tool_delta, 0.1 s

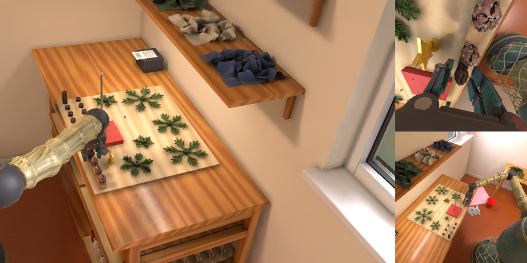R -272 1202 1373, -16 93 33, -90 -1 -43, 42. Camera 2084, 7 61 79, 99 -12 0

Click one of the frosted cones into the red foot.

R500500499500501500460
